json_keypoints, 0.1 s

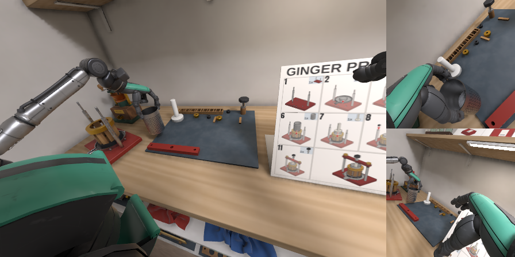R 375 1 272, -4 64 -77, 49 68 54, 96, tips 15 -12 123, 21 106 124, 4 106 125, -13 107 122, -28 104 102. L 352 562 147, 0 -1 -100, -98 -20 0, 67, tips 15 -5 125, 24 -86 125, 6 -87 125, -10 -40 59, -21 -39 54. Base. Head 46 26. Camera 170 66 366, 51 64 -57, 70 -70 -17
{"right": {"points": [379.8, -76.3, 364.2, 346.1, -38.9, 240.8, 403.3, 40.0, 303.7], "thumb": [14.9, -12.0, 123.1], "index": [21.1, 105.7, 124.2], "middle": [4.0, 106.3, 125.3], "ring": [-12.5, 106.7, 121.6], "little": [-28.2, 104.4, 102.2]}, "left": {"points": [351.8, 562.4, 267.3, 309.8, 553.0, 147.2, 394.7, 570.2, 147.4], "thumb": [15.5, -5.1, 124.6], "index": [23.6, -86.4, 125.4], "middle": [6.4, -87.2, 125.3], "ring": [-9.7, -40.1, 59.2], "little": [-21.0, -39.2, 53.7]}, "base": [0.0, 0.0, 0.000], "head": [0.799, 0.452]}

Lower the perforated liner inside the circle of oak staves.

{"right": {"points": [379.6, -76.2, 364.3, 345.9, -38.8, 240.9, 403.1, 40.2, 303.7]}, "left": {"points": [323.1, 590.1, 301.0, 288.3, 582.1, 180.9, 358.6, 596.4, 181.0], "thumb": [15.5, -22.1, 124.6], "index": [23.6, -78.5, 125.4], "middle": [6.4, -78.2, 124.3], "ring": [-9.8, -41.0, 57.2], "little": [-20.9, -40.1, 52.5]}, "base": [-0.1, 0.0, 0.000], "head": [0.797, 0.450]}
